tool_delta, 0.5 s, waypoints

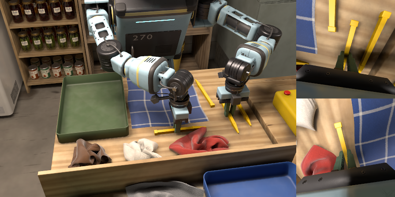R 97 812 846, -1 100 0, -14 0 99, 11. L 310 818 935, 0 100 1, 99 0 14, 11. Base. Camera 832, -1 62 78, 100 1 0

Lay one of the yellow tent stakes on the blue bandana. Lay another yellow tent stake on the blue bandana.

R502505474500500500489 L503498468500500501489
